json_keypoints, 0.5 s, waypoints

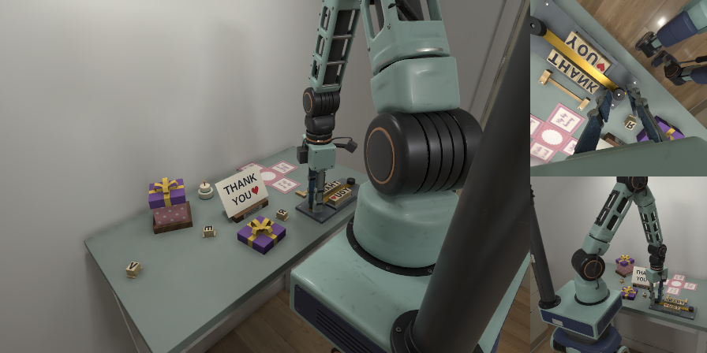R 324 -185 862, -1 0 -100, -83 56 1, 34. Base. Camera -98 383 1358, 63 -58 -51, -69 -73 -3
{"arm": {"points": [324.7, -184.5, 981.8, 346.3, -199.7, 861.7, 301.0, -169.4, 862.1]}, "base": [0.0, 0.0, 0.000]}

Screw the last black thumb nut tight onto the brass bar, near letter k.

{"arm": {"points": [325.6, -183.6, 981.0, 334.9, -183.6, 861.0, 314.5, -183.6, 861.1]}}
